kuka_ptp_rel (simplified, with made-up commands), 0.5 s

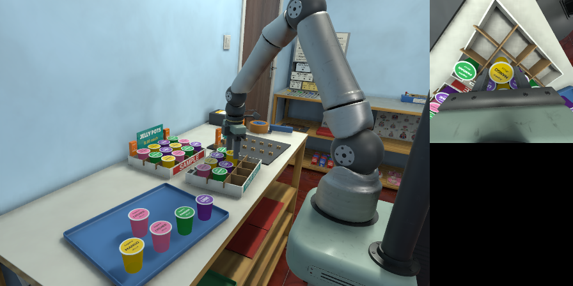R joints 26 27 1 116 -1 37 -74, 454 -188 851, 0 0 -100, -77 64 0, 53. Torso joints 468. Base. Camera 49 720 1262, 44 -83 -35, -87 -48 4

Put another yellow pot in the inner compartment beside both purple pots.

PTP_REL {A1 -0.02, A2 2.50, A3 0.00, A4 0.39, A5 -0.14, A6 -2.87, A7 0.13}
GRIP(39.9)
